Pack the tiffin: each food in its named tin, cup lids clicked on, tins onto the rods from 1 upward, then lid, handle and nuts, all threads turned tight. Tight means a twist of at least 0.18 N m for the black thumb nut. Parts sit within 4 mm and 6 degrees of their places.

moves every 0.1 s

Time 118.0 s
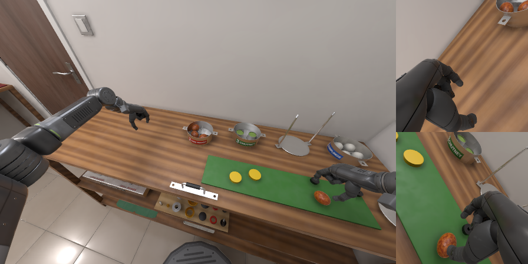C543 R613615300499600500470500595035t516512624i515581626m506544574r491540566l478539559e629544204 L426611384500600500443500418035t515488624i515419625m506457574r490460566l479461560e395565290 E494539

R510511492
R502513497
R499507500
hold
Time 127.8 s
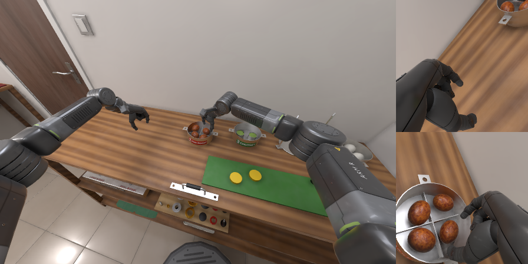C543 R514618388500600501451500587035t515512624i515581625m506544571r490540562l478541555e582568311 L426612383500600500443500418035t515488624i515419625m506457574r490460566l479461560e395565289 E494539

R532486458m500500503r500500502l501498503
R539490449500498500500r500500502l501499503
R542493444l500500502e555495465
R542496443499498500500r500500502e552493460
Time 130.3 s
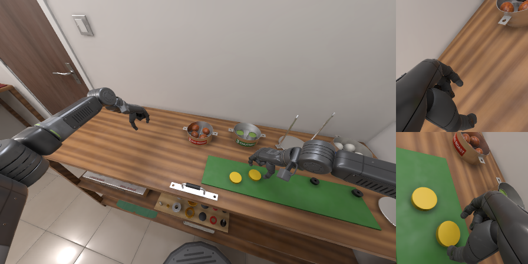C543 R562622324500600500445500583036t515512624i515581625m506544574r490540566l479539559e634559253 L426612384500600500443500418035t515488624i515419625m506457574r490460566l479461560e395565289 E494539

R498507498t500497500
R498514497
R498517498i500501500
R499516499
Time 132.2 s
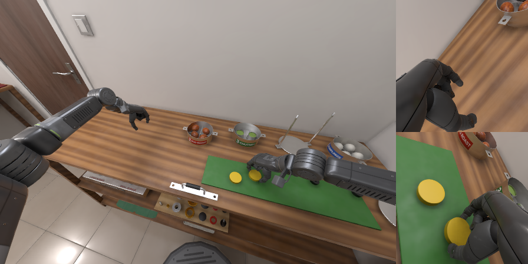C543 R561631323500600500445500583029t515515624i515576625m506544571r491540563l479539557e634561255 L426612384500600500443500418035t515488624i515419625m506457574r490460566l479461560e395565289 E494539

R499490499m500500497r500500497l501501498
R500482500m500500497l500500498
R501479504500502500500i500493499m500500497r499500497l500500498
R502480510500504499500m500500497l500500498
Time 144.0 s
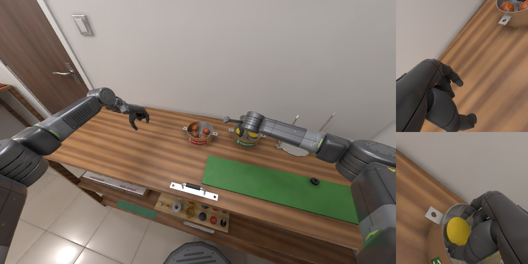C543 R559623384507598519524480595030t515516624i515577625m506545565r490542557l478541552e607571296 L426612383500600500443500418035t515488624i515419625m506457574r490460566l479461560e395565289 E494539

R501500503
R501499503495500501500
R501500503490500503500
R501501503489500503500
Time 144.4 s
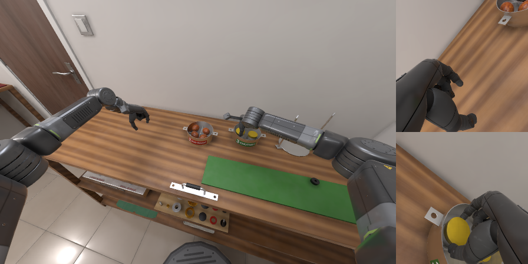C543 R559624386505599509525490596030t515516624i515577625m506545565r490542557l478541552e605570298 L426612383500600500443500418035t515488624i515419625m506457574r490460566l479461560e395565289 E494539

R500501501490500502500
R500500500
hold
hold
hold
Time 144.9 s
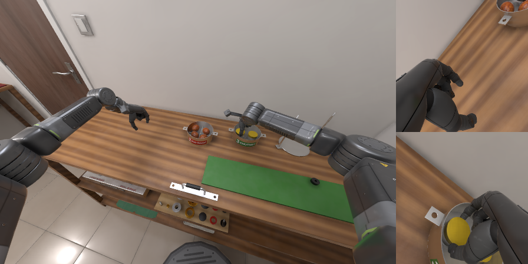C543 R559625386503600503525496597030t515516624i515577625m506545565r490542557l478541552e603570299 L426612383500600500443500418035t515488624i515419625m506457574r490460566l479461560e395565289 E494539

hold
Rt500504500i501496500
Rt501500500i500499500
Rt500499500i500501500
Rt500498500i500502500
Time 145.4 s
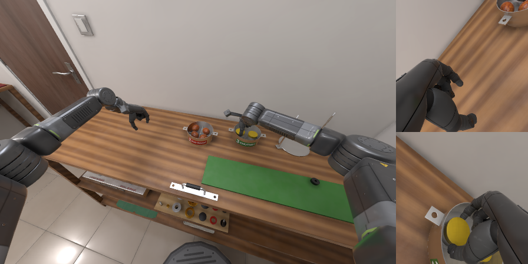C543 R559625386503600503525496597032t515514624i515578625m506545565r490542557l478541552e603570299 L426612383500600500443500418035t515488624i515419625m506457574r490460566l479461560e395565289 E494539

Rt500498500i500502500
Ri500502500
Ri500502500m500499503r500500502l500500502
Rm500499505r500499504l501498503
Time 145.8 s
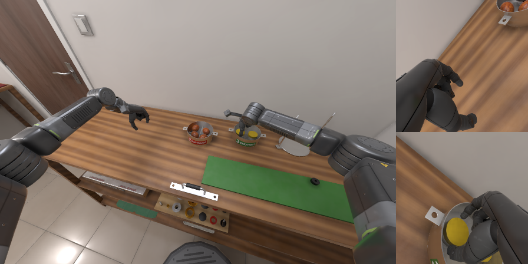C543 R559625386503600503525496597034t515513624i515580625m506544565r490542558l478541553e603570299 L426612383500600500443500418035t515488624i515419625m506457574r490460566l479461560e395565289 E494539

R500492499m500499507l500499503
R500480499m500500506r501498504l501498503
R499473499r501498503l501499503
R500472499r500499503e501487502
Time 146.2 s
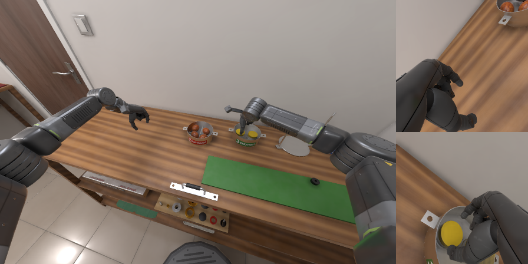C543 R559618386503600503525496597035t515513624i515581625m506544573r490539563l479539557e603567299 L426612383500600500443500418035t515488624i515419625m506457574r490460566l479461560e395565289 E494539

R500479499m500500501l500500502
R500489499
Rr500501501l500500501
Rr500501501
Rr500501501
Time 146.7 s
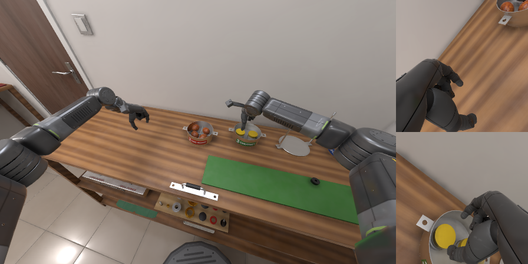C543 R559613385504600503525496597035t515513624i515581625m506544574r490540565l479539559e604564300 L426611383500600500443500418035t515488624i515419625m506457574r490460566l479461560e395565289 E494539

Rt504502501i500504500m500500501r500500501
Rt528516499i502519498m499499515r500498505l500500502
Rt549539487i505541489m497528545r498508534l500499513
Rt548559469i509550478m497581543r494550553l493522540
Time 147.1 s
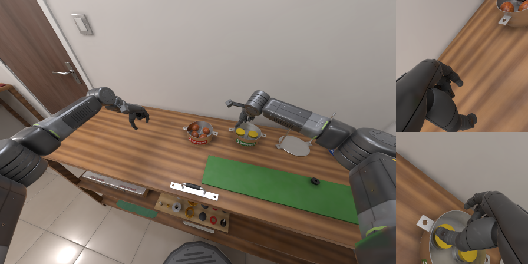C543 R559613385504600503525496597031t557538618i518613619m504556611r490541590l479537569e604564300 L426611383500600500443500418035t515488624i515419625m506457574r490460566l479461560e395565289 E494539

Rt520568456i508536480m499601512r492595531l481565536
R500498499t490555462i506517487m501573485r492593494l481577512
Rt483530480i503506494m501530483r499553477l488557485
Rt491507497i500499501m500506495l497522486
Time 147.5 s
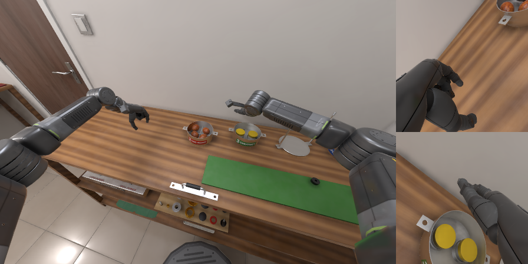C543 R559613385503600503525496597027t560602575i526639602m504648608r481642601l460617591e604564300 L426611383500600500443500418035t515488624i515419625m506457574r490460566l479461560e395565289 E494539

Rt498493507i494478517m499481511r502496504
Rt494479512i491445527m500433515r503451521l502480512
Rt483466510i493423519m501405482r506409501l510442512
Rt470458500i498434505m502425457r507413461l517425481
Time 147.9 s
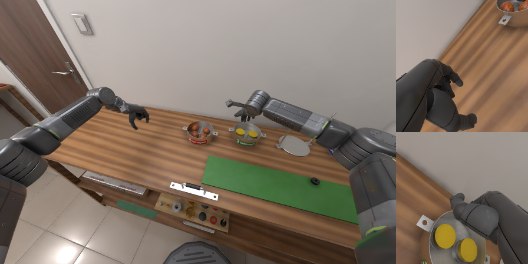C543 R559613385503600503525496597000t546575588i516572629m505560609r487566613l466575604e604564300 L426611383500600500443500418035t515488624i515419625m506457574r490460566l479461560e395565289 E494539

Rt473465494i501464497m501467458r505453451l514446458
Rt481477496m501493481l510482464
Rt490489497i500495499m501498493r500498492l503498485
Rt497498497i500496499m500500495r500500494l501500495
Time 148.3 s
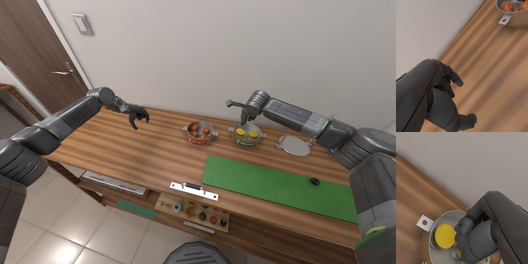C543 R559612385504600503525496597000t522545583i517549625m506543577r490540571l478539562e604564300 L426611383500600500443500418035t515488624i515419625m506457574r490460566l479461560e395565289 E494539

R500502498502500500500t499499498
R500507497507499499500t499499498
R501511496512500498500r500500499
R500512495515500498500
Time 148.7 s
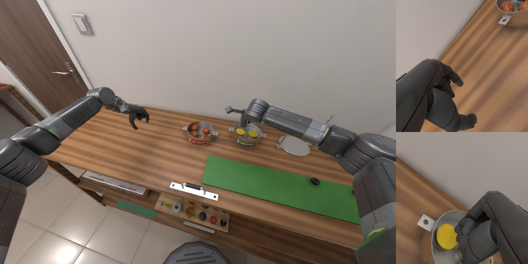C543 R560616385505599515525484596000t522544581i517548625m506544574r490540567l478539560e606567297 L426611383500600500443500418035t515488624i515419625m506457574r490460566l479461560e395565289 E494539

R500512495514500498500
R499511496513500498500
R499509497510500498500
hold
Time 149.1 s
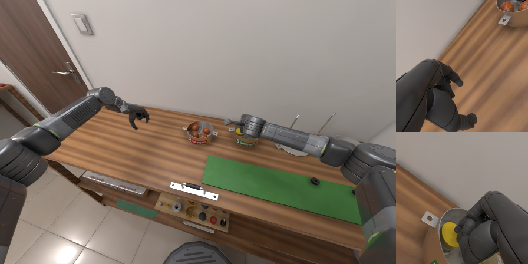C543 R559621384508595531524468592000t522544581i517548625m506544574r490540566l478539560e609572294 L426611383500600500443500418035t515488624i515419625m506457574r490460566l479461560e395565289 E494539

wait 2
R500499499
R501502499
R501505499
R501506499
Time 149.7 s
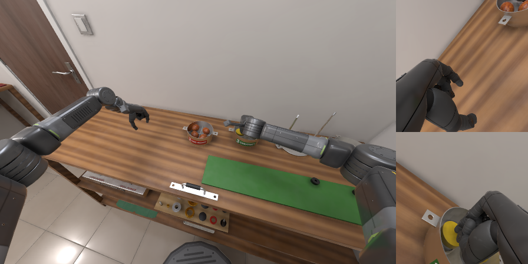C543 R560622385508595531524468592000t522544581i517548625m506544574r490540566l478539560e609572294 L426611383500600500443500418035t515488624i515419625m506457574r490460566l479461560e395565289 E494539

R500506499
R500505499
R500507498
R500509498
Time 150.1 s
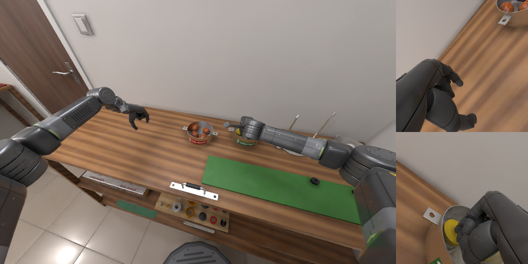C543 R560623385508594532524467591000t522544581i517548625m506544574r490540566l478539560e609574294 L426611383500600500443500418035t515488624i515419625m506457574r490460566l479461560e395565289 E494539

R501512499
R501514499
R501517498
R501518498
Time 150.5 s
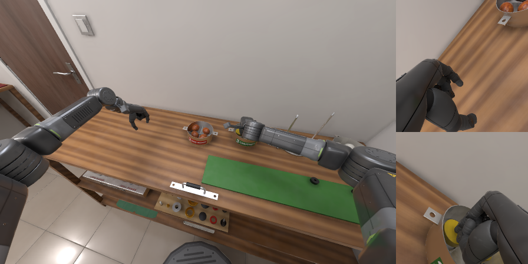C543 R560624386508594534524466591000t522544581i517548625m506544574r490540566l478539560e609574295 L426611384500600500443500418035t515488624i515419625m506457574r490460566l479461560e395565290 E494539

R502520498
Ri500499500
R502521499
R502521499
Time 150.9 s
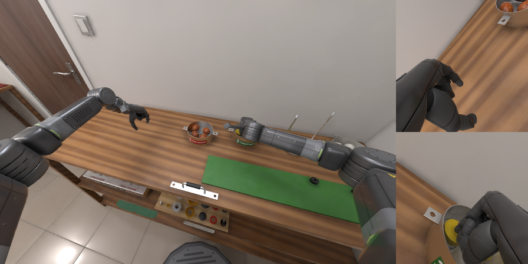C543 R560624386508594534524465591000t522544581i517548624m506544574r490540566l478539560e609575295 L426611384500600500443500418035t515488624i515419625m506457574r490460566l479461560e396565291 E494539

hold
Ri500501500
hold
R502519499
R502508498i500502501
R502496498
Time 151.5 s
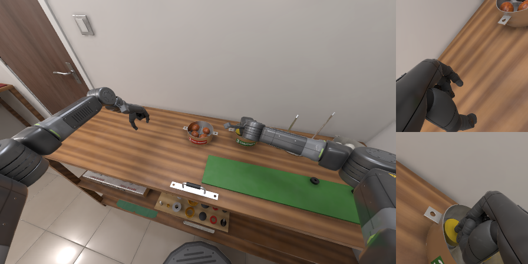C543 R560624385508594533524467591000t521544581i517549625m506544574r490540566l478539560e609574294 L426611384500600500443500418035t515488624i515419625m506457574r490460566l479461560e395565290 E494539

R504487499497500499500
R507480498498500500500i500499500
R515482494499500500500
R524489491499500499500e515489487
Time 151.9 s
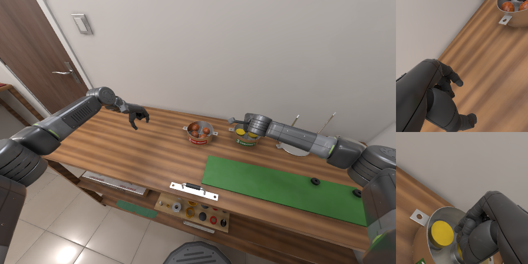C543 R565618383508595530523469592000t521544581i517548625m506544574r490540566l478539560e612571291 L426611383500600500443500418035t515488624i515419625m506457574r490460566l479461560e395565289 E494539

R531496490
R532499491499500500500
R523504494
R511506497499500500500
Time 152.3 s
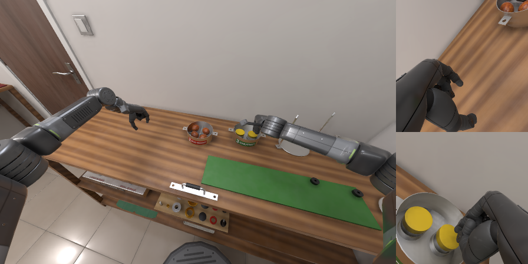C543 R576619380508595529523470593000t521544581i517548625m506544574r490540566l478539560e618569285 L426612383500600500443500418035t515488624i515419625m506457574r490460566l479461560e395565289 E494539

R504504498
hold
hold
hold
R500500499
